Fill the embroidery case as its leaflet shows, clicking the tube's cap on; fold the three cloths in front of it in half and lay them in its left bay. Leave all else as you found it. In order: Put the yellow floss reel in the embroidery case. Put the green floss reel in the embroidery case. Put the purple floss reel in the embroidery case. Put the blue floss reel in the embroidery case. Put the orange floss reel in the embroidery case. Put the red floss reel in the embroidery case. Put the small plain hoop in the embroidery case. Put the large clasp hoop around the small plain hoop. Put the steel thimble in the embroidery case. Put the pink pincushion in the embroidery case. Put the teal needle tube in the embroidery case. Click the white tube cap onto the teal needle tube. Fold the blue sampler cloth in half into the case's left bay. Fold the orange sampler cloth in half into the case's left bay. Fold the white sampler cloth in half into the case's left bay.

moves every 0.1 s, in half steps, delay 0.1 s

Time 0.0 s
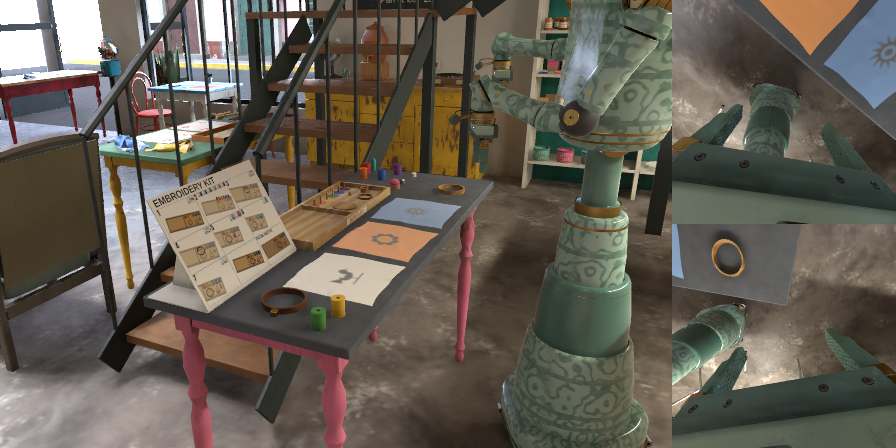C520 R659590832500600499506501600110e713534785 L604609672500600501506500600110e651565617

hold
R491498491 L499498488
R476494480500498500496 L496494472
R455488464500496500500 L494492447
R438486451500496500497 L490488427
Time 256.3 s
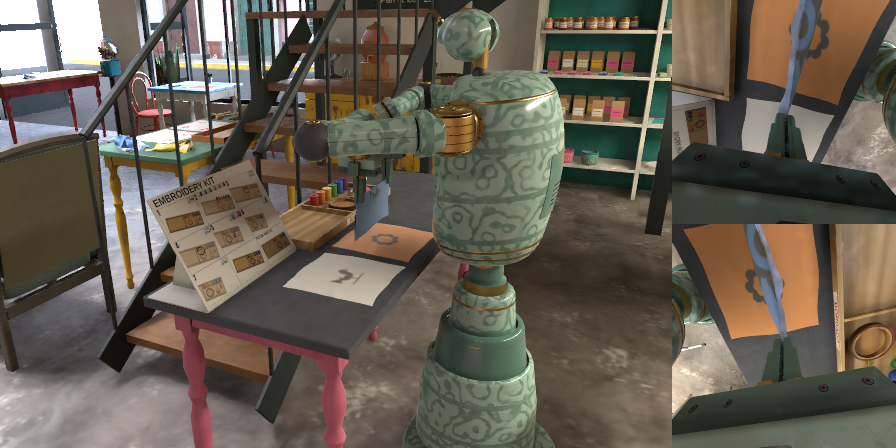C520 R539628697500600500411500545002e577569760 L516628651500600500589500455002e488569584

hold
hold
hold
hold
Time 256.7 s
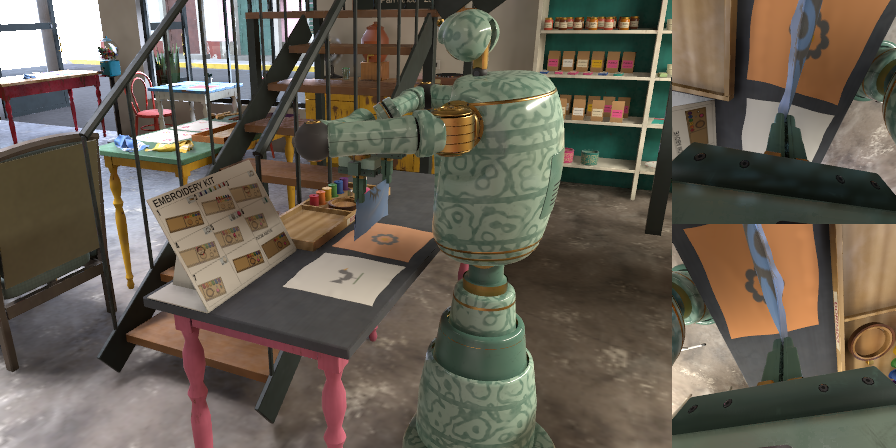C520 R539628698500600500411500545002e577570760 L516628651500600500589500455002e488569584

hold
R487500507502500502500 L485500507502500502500
R471500516504500506500 L469500516504500506500
R454500526503500508500 L454500526503500508500
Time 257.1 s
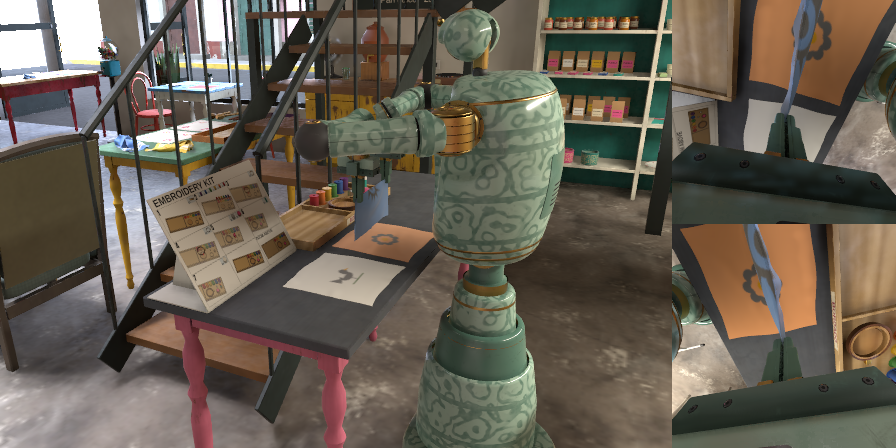C520 R537628699499600501411499545002e577570760 L514628652499600501589502455002e488569584

R441502533505500510500 L443502532505500510500
R437502535507500513500 L437502535505500512500
R435500535507500513500 L435500535507500513500
R437500535507500513500 L435500535507500513500
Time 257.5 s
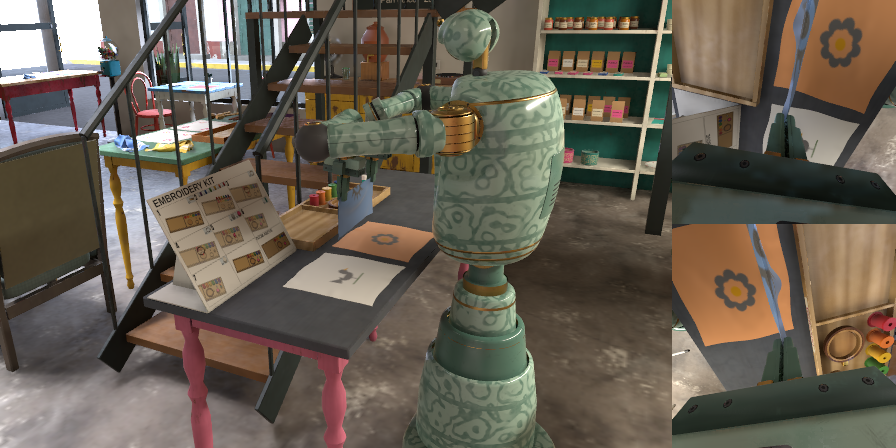C520 R525628705492600504411491545002e576571759 L502628659492600504589509455002e488570586

R437502535507500513500 L435502533507500513500
R437502535507500513500 L435502535507500513500
R437500535505500512500 L435500535507500513500
R437502535507500515500 L435502535505500512500
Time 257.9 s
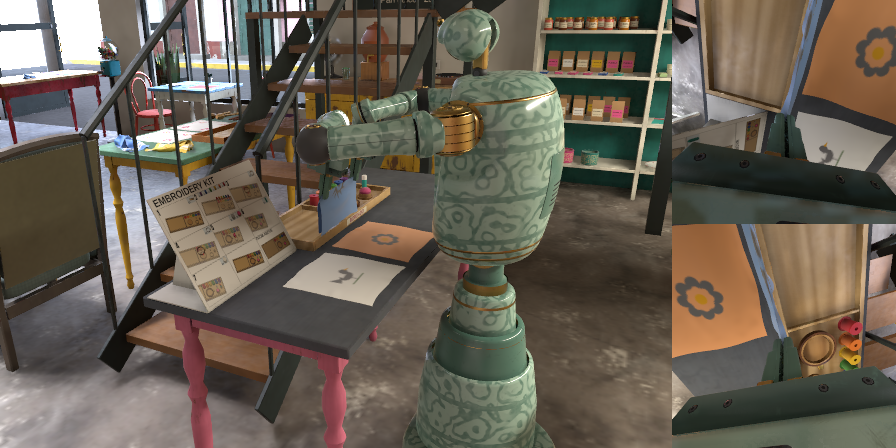C520 R512629712484598508412482544002e574573758 L488629666484598508588518456002e488572589

R437504535507500515500 L435502533505500512500
R437504535507500513500 L437504533507500513500
R435504535505500512500 L435506533507500513500
R435508535507500513500 L435508533505500512500
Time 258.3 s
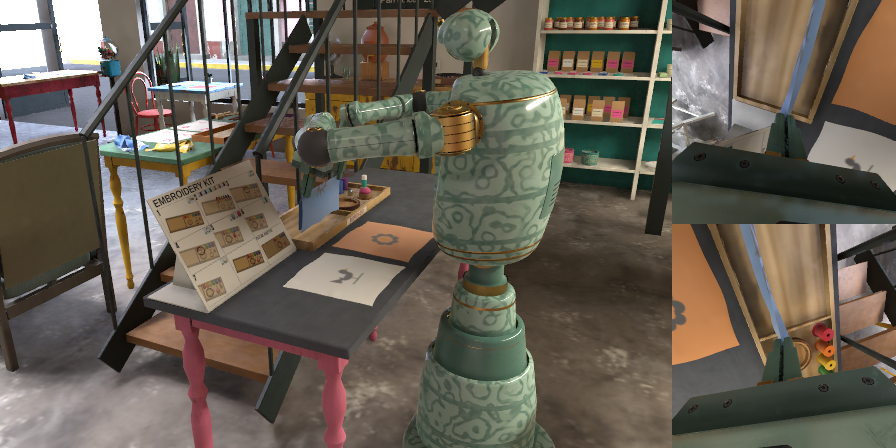C520 R498629720476596512414473543002e572576755 L475630673476596512586527457002e489575593

R435510535507500513500 L435508533505500512500
R437510535507500511500 L435510531507500513500
R437510533505500510500 L435510531507500513500
R437508533507500513500 L435510531507500513500
